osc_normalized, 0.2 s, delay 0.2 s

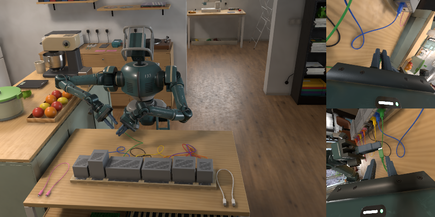R 450 -111 156, 43 68 -59, 10 -69 -72, 28. L 502 -71 129, 12 -70 -70, 11 -69 71, 7. Base. Camera 1986 354 1020, -89 -10 -44, -9 100 -4

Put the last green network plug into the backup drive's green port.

[0.051, 0.056, -0.065, 0.000, -0.015, 0.001, 0.50, 0.000, 0.000, 0.000, 0.000, 0.000, 0.000, 1.00, 0.000, 0.000, 0.000]
